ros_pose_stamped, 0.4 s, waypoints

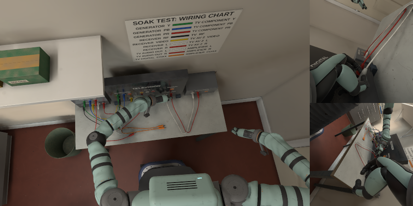R 343 -402 124, 39 -12 -91, 28 96 0, 8, tips 15 25 90, 15 55 92, 5 37 62. L 582 -48 64, 38 -35 -85, 1 93 -38, 1, tips 15 -29 91, 15 -48 91, 5 -37 54. Base. Camera 226 63 1218, 28 -3 -96, -11 -99 0
right_pose: {position: {x: 0.3430, y: -0.4016, z: 0.1238}, orientation: {x: 0.140, y: 0.968, z: -0.031, w: 0.208}}
right_gripper: {position: 0.0081}
right_thumb: {thumb_x: 0.0152, thumb_y: 0.0249, thumb_z: 0.0902}
right_index: {index_x: 0.0151, index_y: 0.0545, index_z: 0.0918}
right_middle: {middle_x: 0.0055, middle_y: 0.0367, middle_z: 0.0622}
left_pose: {position: {x: 0.5824, y: -0.0480, z: 0.0642}, orientation: {x: -0.032, y: 0.962, z: -0.190, w: 0.192}}
left_gripper: {position: 0.0012}
left_thumb: {thumb_x: 0.0152, thumb_y: -0.0289, thumb_z: 0.0906}
left_index: {index_x: 0.0154, index_y: -0.0481, index_z: 0.0915}
left_middle: {middle_x: 0.0054, middle_y: -0.0371, middle_z: 0.0537}
base: {forward: 0.0000, left: 0.0000, turn_left: 0.000}

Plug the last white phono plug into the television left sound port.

right_pose: {position: {x: 0.3434, y: -0.4012, z: 0.1237}, orientation: {x: 0.140, y: 0.968, z: -0.031, w: 0.208}}
right_thumb: {thumb_x: 0.0151, thumb_y: 0.0250, thumb_z: 0.0902}
right_middle: {middle_x: 0.0055, middle_y: 0.0367, middle_z: 0.0623}
left_pose: {position: {x: 0.5886, y: -0.0458, z: 0.0639}, orientation: {x: -0.025, y: 0.960, z: -0.191, w: 0.201}}
left_gripper: {position: 0.0000}
left_thumb: {thumb_x: 0.0181, thumb_y: -0.0504, thumb_z: 0.0764}
left_index: {index_x: 0.0199, index_y: -0.0280, index_z: 0.0764}
left_middle: {middle_x: 0.0054, middle_y: -0.0382, middle_z: 0.0536}
